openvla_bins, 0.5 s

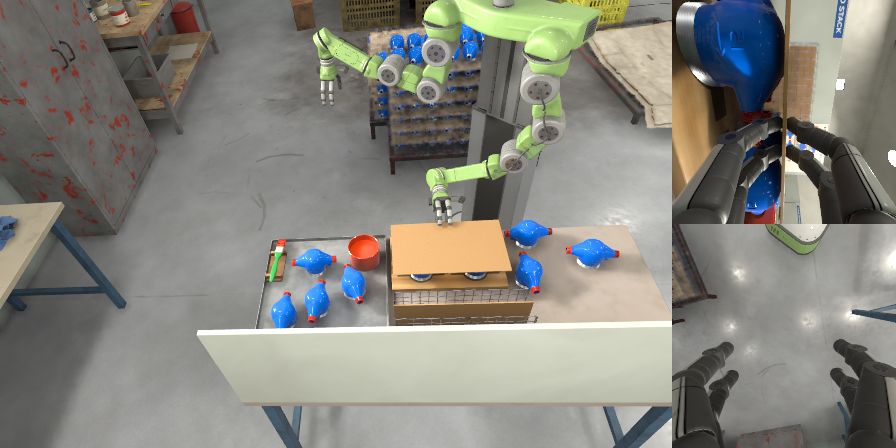R -17 -577 2067, 12 68 73, -26 73 -63, 111, tips 19 -64 146, 18 64 147, -18 64 147, -18 -64 147. L 399 1 1703, -5 74 -67, -12 -67 -74, 1, tips 18 8 146, 18 -8 147, -18 -8 147, -18 8 147. Base. Camera 1396, -12 -68 -73

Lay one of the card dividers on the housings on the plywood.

128 128 128 128 128 128 227 128 128 128 128 128 128 128 128 128 128 128 128 128 128 128 128 128 128 40 128 137 128 128 120 128 128 120 128 128 137 128 128 128 128
